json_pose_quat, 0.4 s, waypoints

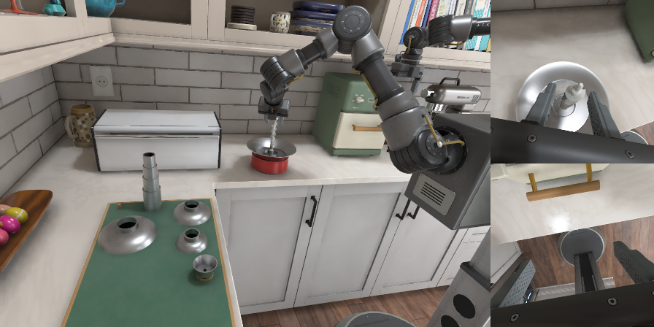R 458 4 338, 0 0 -100, 0 -100 0, 110. L 539 481 206, 59 -31 -75, -47 -89 1, 45. Camera -456 883 532, 86 -26 -44, -25 -97 8
{"right": {"position": [0.458, 0.004, 0.338], "rotation": [0.000, -1.000, 0.000, 0.000], "gripper": 0.110}, "left": {"position": [0.539, 0.481, 0.206], "rotation": [0.089, 0.907, -0.223, 0.346], "gripper": 0.045}}

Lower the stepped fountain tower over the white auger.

{"right": {"position": [0.457, 0.004, 0.338]}, "left": {"position": [0.471, 0.550, 0.220], "rotation": [0.063, 0.916, -0.148, 0.367], "gripper": 0.069}}
